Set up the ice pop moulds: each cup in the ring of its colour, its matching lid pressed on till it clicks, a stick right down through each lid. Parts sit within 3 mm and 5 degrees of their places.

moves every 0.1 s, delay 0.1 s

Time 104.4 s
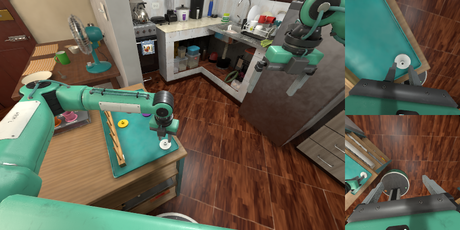C546 R578566336500600499599500486110e645530275 L493633336500600500596500473033e401569333

L500520499
L500513499
hold
hold
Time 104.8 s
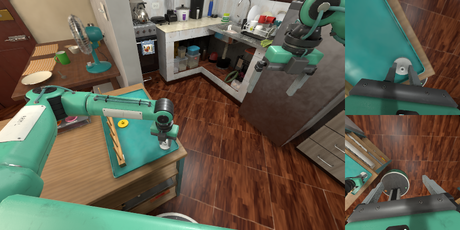C546 R578566336500600499599500486110e645530275 L493640336500600500596500473032e401573333

L499502499500500500467
hold
hold
hold
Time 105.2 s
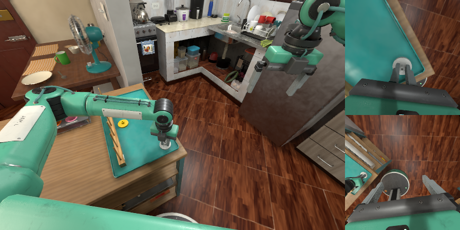C546 R578566337500600499599500486110e645530276 L494640336501600500596499473014e401573333

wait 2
L499490499
L498476499
L496459500e495478501
L492450501e493471500
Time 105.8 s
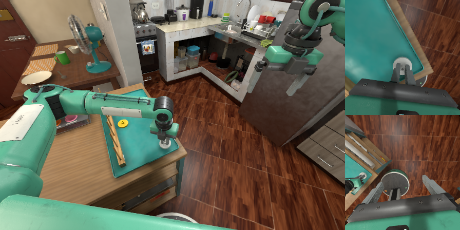C546 R578566336500600499599500486110e645530275 L493636336500600500596500473013e400571333

L484447504
L476451507
L466459511
L458466513
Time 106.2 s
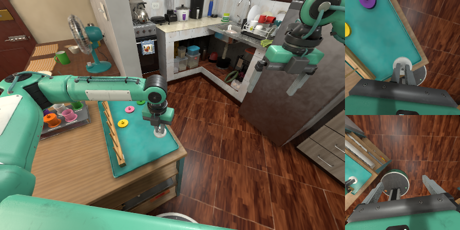C546 R578565336499600499599500486110e645529275 L487615338500600500596500473013e394559331

L453475514
L450482516
L448489517e463495471
L447493517e466496470
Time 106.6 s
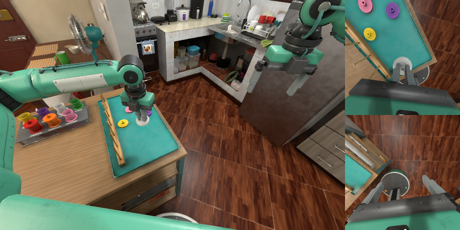C546 R578565336500600499599500486110e645529275 L466604346500600500596500473013e374554318

L447496516e469498470
L447499516
L448499517
L448500517
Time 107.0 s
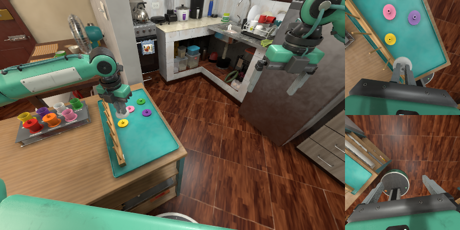C546 R578565337500600499599500486110e645529275 L443602353500600500596500473013e361554305

L447499517500500500500
L448499517
L448499517e487500480
L448499517e489498482
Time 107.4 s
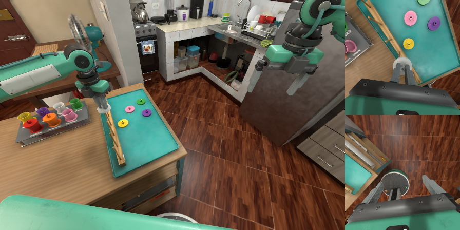C546 R578565337500600499599500486110e645529275 L421602361501600500596499473013e354555294

L448499516e492499486
L448499516e493502488
L448499517e495501490
L448499517e497499494
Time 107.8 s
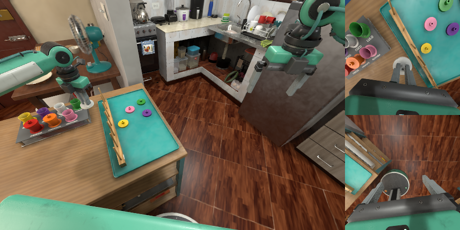C546 R578566337500600499599500486110e645530275 L399603369500600500596500473013e351556288

L448498517
L448499517
L449499517500500500500
L449500517
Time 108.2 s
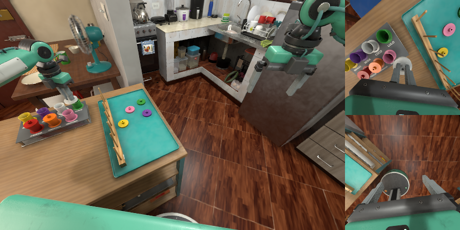C546 R578566337500600499599500486110e645530276 L379603376500600500596500473013e350556287

L449502517
L451508516
L459522514e507503514
L469534511e507505513
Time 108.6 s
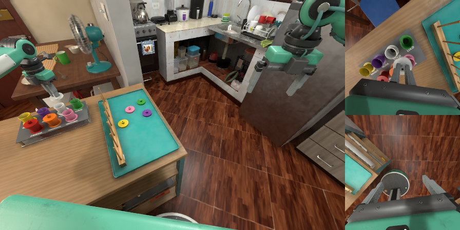C546 R578566337500600499599500486110e645529275 L355606385501600500596499473013e353557292

L482535506
L493529502
L500516500
hold
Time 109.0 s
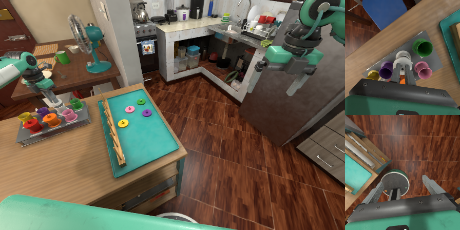C546 R578566336500600499599500486110e645530275 L348619387500600500596500473013e354560293

hold
hold
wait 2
L502498499
L503498499
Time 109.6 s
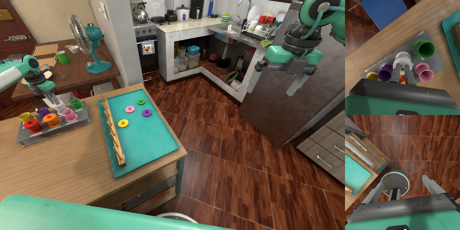C546 R578566337500600499599500486110e645530275 L348620387500600500596500473013e354560293

hold
hold
hold
L501500500
L501502500
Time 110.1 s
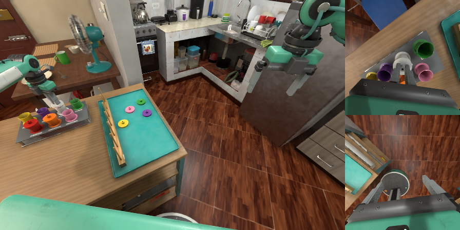C546 R578566337500600499599500486110e645530275 L349620387500600500596500473013e354560294

L501503500
L501503499
L501503499
L501503499
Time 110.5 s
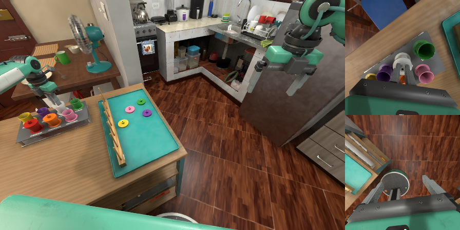C546 R578566337500600499599500486110e645530275 L349622388500600500596500473013e354560294

hold
hold
L501503499
L501506499
L501509499
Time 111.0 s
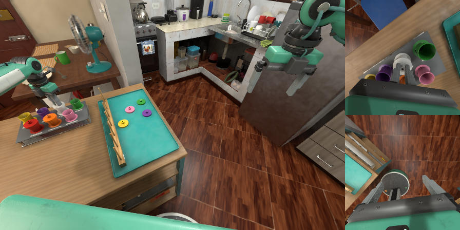C546 R578566337500600499599500486110e645530276 L348623388500600501596500473013e354561294

L500510499
L500508499
L500504499
L500498499
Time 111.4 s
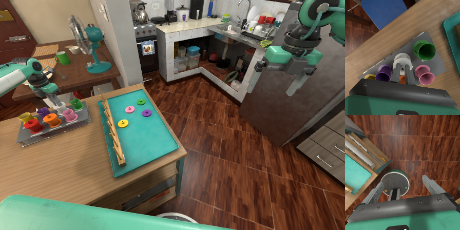C546 R578566337499600499599500486110e645530276 L348623388500600501596500473013e354561295

L500490499
L501484498
L501481498
L501485498
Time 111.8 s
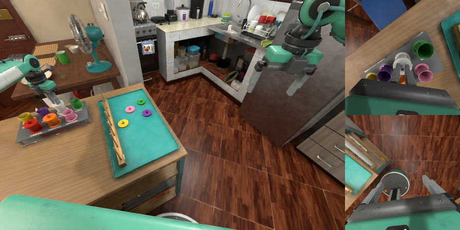C546 R578565337500600499599500486110e645530275 L349619387500600500596500473013e354560294

L501489499
L501494499
hold
hold
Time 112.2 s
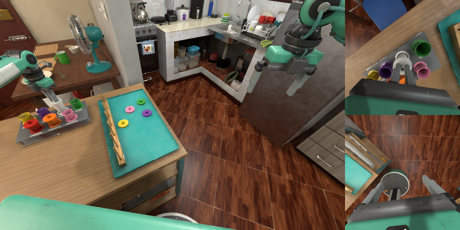C546 R578565337500600499599500486110e645530275 L349616387500600500596500473013e354559294

L501507499
L501516498
L501517498
L501512499500500500517
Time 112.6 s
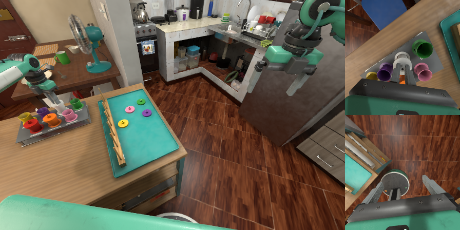C546 R578566337500600499599500486110e645530275 L349620387500600500596500473013e354560294

L501505499
hold
hold
hold
hold
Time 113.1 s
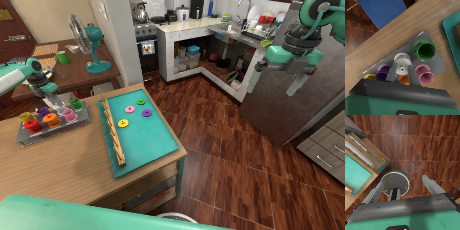C546 R578566337500600499599500486110e645530275 L349623387500600500596500473030e354561294

L501487499
L504474500e501490502
L517464503
L532462507
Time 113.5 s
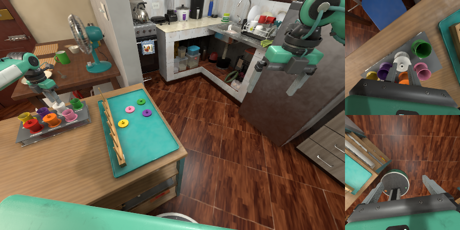C546 R578565336500600499599500486110e645530275 L352614388500600500596500473030e354558294

L545470511
L552481513
L555489514
L556493514e517497522
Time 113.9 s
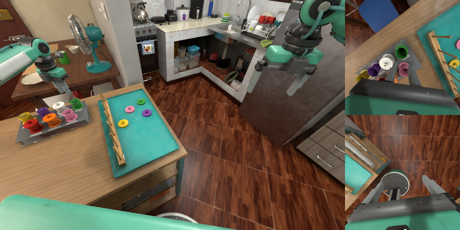C546 R578565337500600499599500486110e645529275 L369605393500600500596500473030e357556298

L557496514e520496526
L556497514
L556498514
L556498514
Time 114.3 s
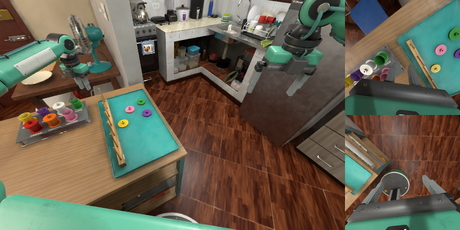C546 R578566336500600499599500486110e645530275 L393604399500600500596500473030e364555308

L555499514
L555499514501500500500e530499527
L556499514e532497526
L557500514e535498526
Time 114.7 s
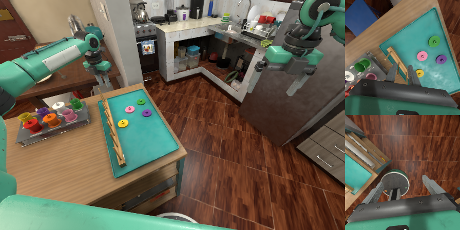C546 R578566336500600499599500486110e645530275 L419604406500600500596500473030e378555321

L556503514500500500500
L554508514
L549519513
L544530511
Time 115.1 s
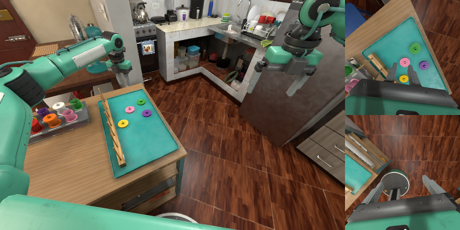C546 R578566336500600499599500486110e645530275 L442609412500600500596500473030e394557331

L533541508e529518512
L523547505e524519510
L511542502
L504532500
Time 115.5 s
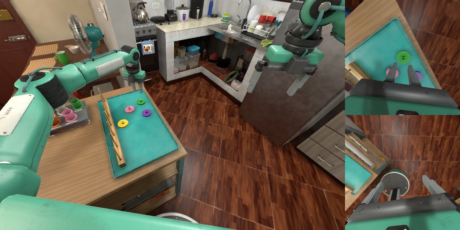C546 R578565336500600499599500486110e645529275 L452624414500600500596500473030e402562334

L500517499
hold
hold
hold
hold
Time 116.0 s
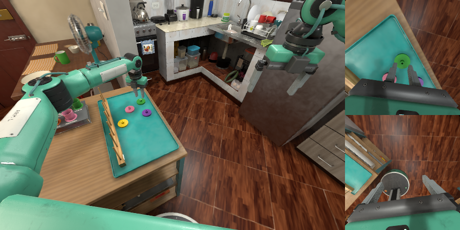C546 R578565336500600499599500486110e645529275 L453631414500600500596500473030e404566335

hold
L499499499
L498499499
hold
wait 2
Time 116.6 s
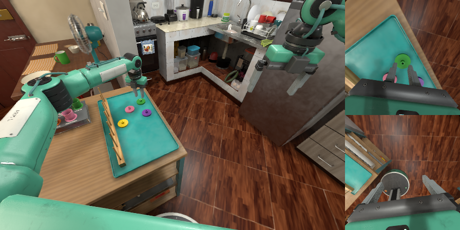C546 R578565336500600499599500486110e645529275 L453631414500600500596500473030e403566335

L500508498
L500517498
L500522498
L500520499
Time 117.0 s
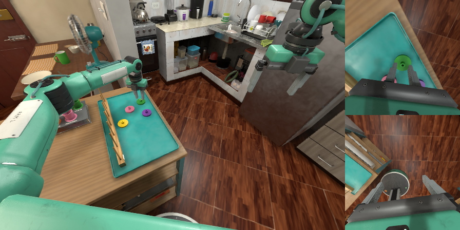C546 R578565336500600499599500486110e645529275 L453637414500600500596500473030e404569334

L500512499
hold
hold
L500501499500500501470
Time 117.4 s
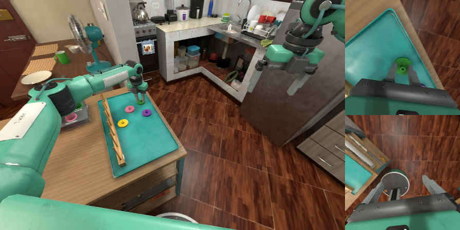C546 R578565336500600499599500486110e645529275 L453640414500600501596500473030e404571335

hold
L499501498500500500500
L499501498
hold
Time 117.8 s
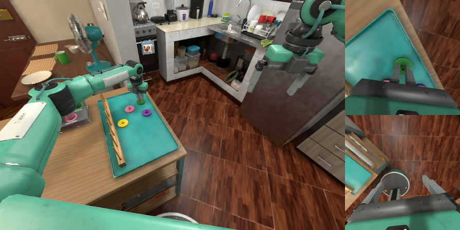C546 R578565336500600499599500486110e645529275 L453640414500600501596500473013e404571335

hold
L499489499
L499476498
L496460498e497481502
L491451496e491476498
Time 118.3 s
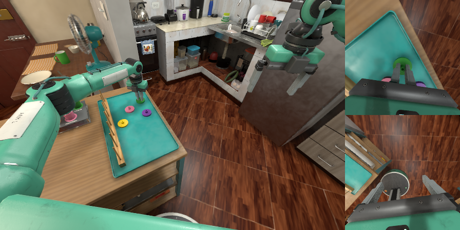C546 R578565336500600499599500486110e645529275 L452634414500600501596500473013e403567334

L482448495e487476497
L474453493e483480494
L465460492e478484490
L459466490e475487487
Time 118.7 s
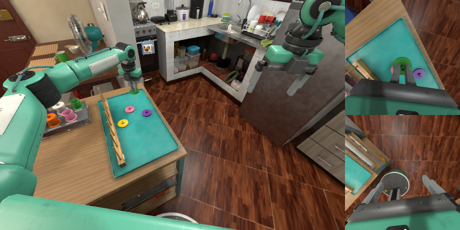C546 R578565336500600499599500486110e645529275 L444614412500600501596500473013e393558331

L453473488e473490485
L451478488e472491482
L450484488
L448486488
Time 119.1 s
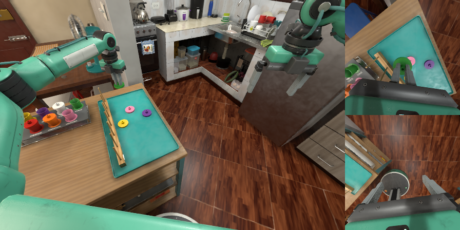C546 R578566336500600499599500486110e645529275 L424604408500600501596500473013e381554323

L448490487
L447492487
L448492488
L448493488e483496484
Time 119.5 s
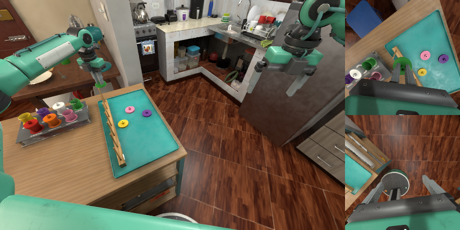C546 R578566336500600499599500486110e645530275 L405600404500600501596500473013e372554316

L448495487e483496482
L448498487500500500500
L451508488
L455521489
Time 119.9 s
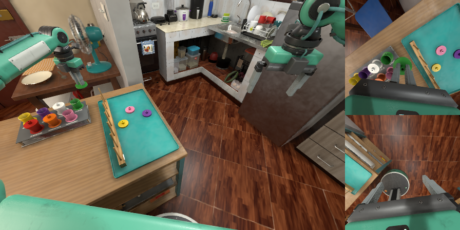C546 R578566336500600499599500486110e645530275 L380599399500600501596500473013e363554306

L466534492
L476541494
L488538496
L496528498
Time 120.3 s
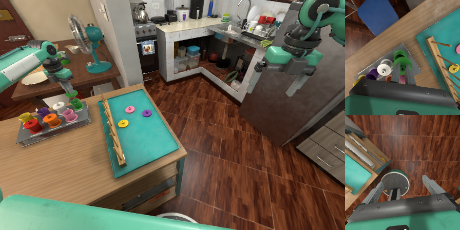C546 R578566336500600499599500486110e645530275 L366614396500600500596500473013e360560302

L500515499
hold
hold
hold
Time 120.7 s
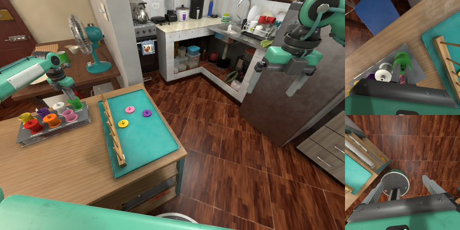C546 R578566336500600499599500486110e645530275 L365621396500600500596500473013e360562302

hold
hold
L502498499e502498503
Le502497503
L502498499
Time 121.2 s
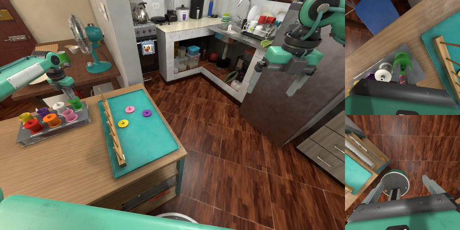C546 R578566336500600499599500486110e645530275 L366620396500600500596500473013e360560302

hold
hold
L500500499
L500502500
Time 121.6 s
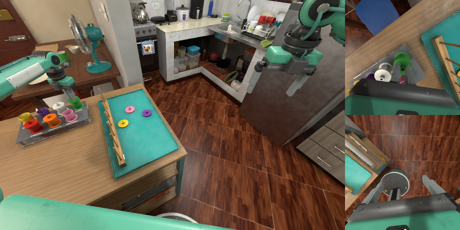C546 R578566336500600499599500486110e645530275 L366620396500600500596500473013e360561303

L500503500
L501504499
L501504498
L500503498
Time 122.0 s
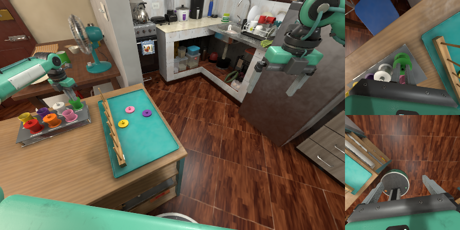C546 R578566336500600499599500486110e645530275 L366622397500600500596500473013e360561303

L500503499
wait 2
L501503499
L501506499
L500509499
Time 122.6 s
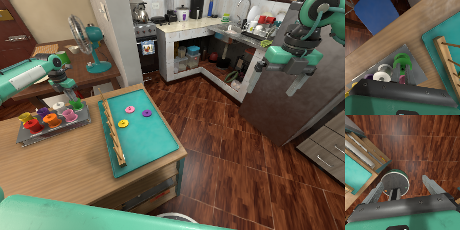C546 R578566337500600499599500486110e645530276 L366623397500600501596500473013e360562303

L500511499
L500508499
L500505499
L500498499
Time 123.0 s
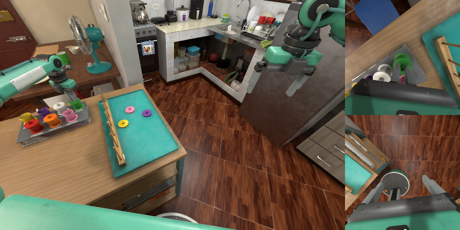C546 R578566337499600499599500486110e645530276 L365623397499600501596501473013e360562304

L500491499
L501485499
L501482498
L501484498
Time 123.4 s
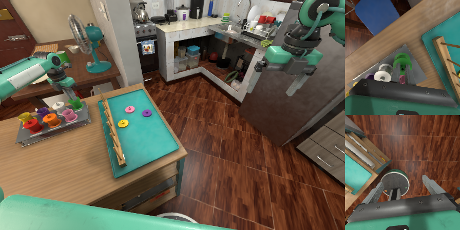C546 R578566336500600499599500486110e645530275 L366620397500600500596500473013e360561302

L501489499
L501494499
hold
hold
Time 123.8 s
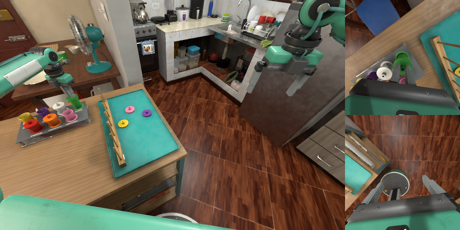C546 R578566336500600499599500486110e645530275 L366616397500600500596500473013e360560303

hold
L500507499
L500516499
L500517499
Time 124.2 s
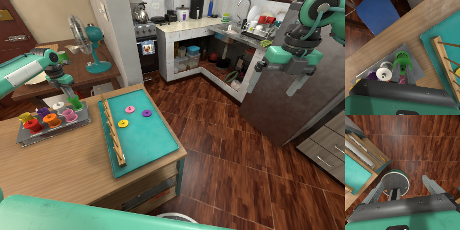C546 R578566336500600499599500486110e645530275 L366620397500600500596500473013e360561303

L500512499500500500517
L501506499
hold
hold
